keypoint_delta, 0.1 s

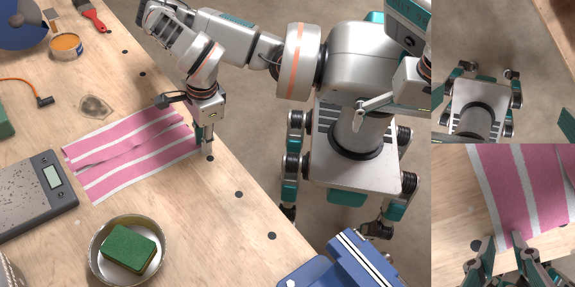R -23 745 591, 0 100 0, -46 0 89, 24. L 366 602 502, 1 100 8, -98 0 20, 144. Camera 765, 1 78 62, 100 -1 0

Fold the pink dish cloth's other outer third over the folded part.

R499503504496500505502500495 L500500500
